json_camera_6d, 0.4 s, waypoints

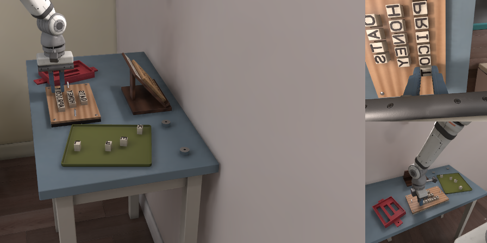R -416 -111 1563, -5 87 49, -95 11 -30, 19. Base. Camera 1596, 5 -87 -49
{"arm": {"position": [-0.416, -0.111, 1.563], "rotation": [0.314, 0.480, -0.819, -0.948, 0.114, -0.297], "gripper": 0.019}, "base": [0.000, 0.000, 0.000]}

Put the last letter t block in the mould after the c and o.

{"arm": {"position": [-0.416, -0.106, 1.566], "rotation": [0.318, 0.480, -0.818, -0.947, 0.117, -0.300], "gripper": 0.009}, "base": [0.000, 0.000, 0.000]}
